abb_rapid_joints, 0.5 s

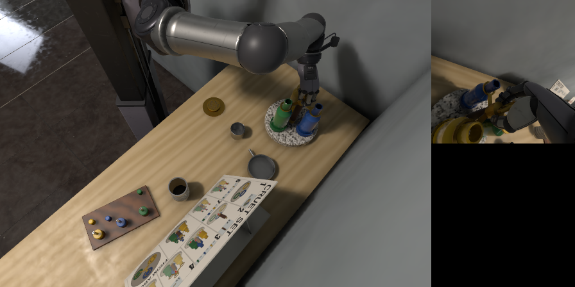R joints 121 39 45 109 84 91 -33, 466 -217 171, 0 0 -100, 9 -100 0, 20, tips 9 21 104, 21 53 105, 5 55 105, -8 34 53. Torso joints 834. Base. Camera 188 -687 873, 1 42 -91, 100 -2 0
MoveAbsJ [120.6,39.3,44.6,109.3,84.4,90.6,-33.1], vmax, fine, tool0;
g_MoveTo 20.2;
Set_thumb [9.1,21.0,104.1];
Set_index [20.5,52.8,105.3];
Set_middle [5.5,54.9,105.3];
Set_ring [-8.3,33.9,53.0];
Set_torso [834.1];
Set_base [0.0,0.0,0.0];

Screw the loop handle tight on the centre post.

MoveAbsJ [114.0,33.2,48.0,89.7,107.5,100.4,-7.0], vmax, fine, tool0;
g_MoveTo 4.9;
Set_thumb [16.1,34.0,101.0];
Set_index [19.2,46.8,103.6];
Set_middle [5.0,46.0,101.9];
Set_ring [-8.3,33.9,49.6];
